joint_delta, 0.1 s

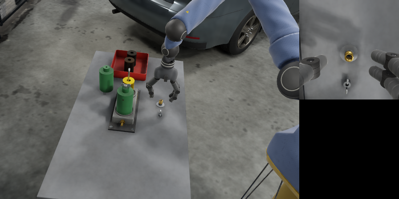R joints 20 118 -43 130 -59 8 -38, 374 -662 62, 0 -1 -100, -90 43 0, 72, tips 0 -48 176, 15 46 178, -15 47 178. Torso joints 596. Base. Camera 926 240 928, -36 -67 -65, -91 39 10

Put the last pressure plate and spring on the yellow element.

R497492492500505485500500t500500500i500500500m500500500 B500500500
